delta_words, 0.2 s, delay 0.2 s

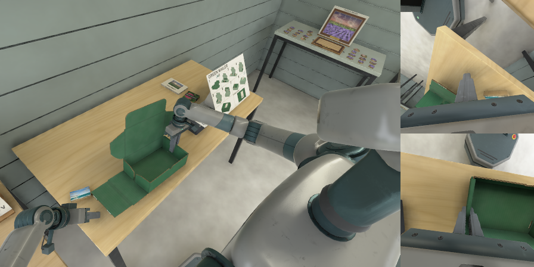R -15 869 687, -10 99 -12, -62 -16 -77, 9. L -285 887 335, 34 85 41, -93 38 -2, 0. Base. Camera 910, 11 73 68, 99 -14 0

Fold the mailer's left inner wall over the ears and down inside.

R down 2 tipaway 0 close 9 L right 24 up 1 away 28 tipaway 0 open 1
